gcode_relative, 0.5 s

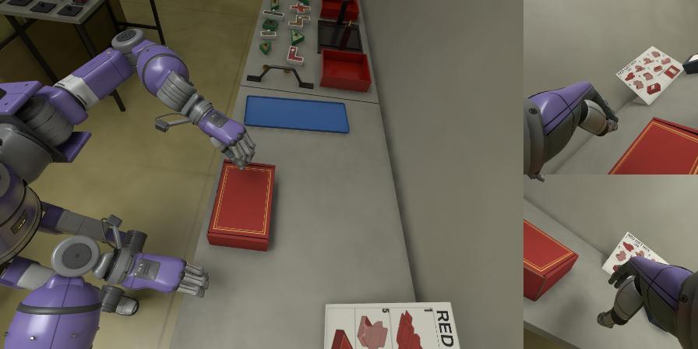R 508 -63 910, 34 1 -94, 94 3 34, 61, tips 15 9 124, 21 85 125, 4 85 125, -13 85 121. L 574 201 1008, 46 -19 -86, -79 34 -50, 0, tips 15 -41 124, 21 -51 126, 4 -49 125, -13 -51 122. Base. Camera 655 -164 1528, -4 55 -83, 98 16 6

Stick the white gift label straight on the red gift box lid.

T1 G91 G1 X21.7 Y-85.7 Z-2.5 A0.3 B-8.3 C0.4 S50.6
T1 M100 (thumb) 0.0 6.6 0.0
T1 M100 (index) 0.0 -7.1 0.0
T1 M100 (middle) 0.1 -5.2 -0.2
T1 M100 (ring) 0.0 -8.1 0.0
T2 G91 G1 X6.0 Y-11.3 Z-10.7 A6.4 B11.6 C-7.2 S0.1
M100 (base) 0.0 -0.4 0.0
